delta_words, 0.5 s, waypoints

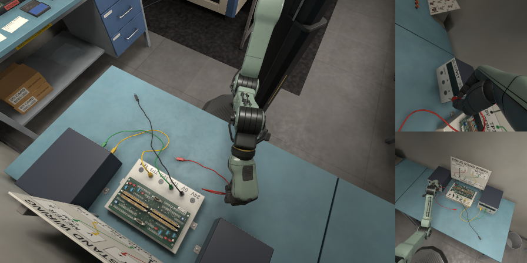R 135 659 93, -29 93 -21, 24 -14 -96, 0, tips 25 43 149, 21 70 150, 8 54 76, -13 51 68. Base. Camera 816, 4 90 44, 100 -4 0

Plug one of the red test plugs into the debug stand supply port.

R left 105 down 32 away 3 tipaway 1 ccw 7 tipleft 18t499508497i501491497m500500501r500500501 B500500500
